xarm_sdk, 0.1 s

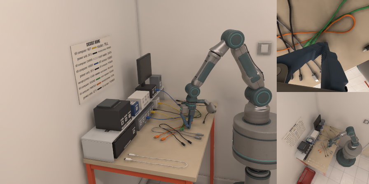R 415 241 837, 12 3 -99, -79 -60 -12, 0. Base. Camera -60 1712 1594, 46 -83 -31, -88 -46 -8
arm.set_servo_cartesian([415.0, 241.3, 837.1, -173.3, -2.9, -53.2])
arm.set_gripper_position(0)
base.move(0.0, 0.0, 0.0)

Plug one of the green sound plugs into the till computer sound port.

arm.set_servo_cartesian([415.4, 241.4, 841.6, -173.2, -2.9, -53.3])
arm.set_gripper_position(2)
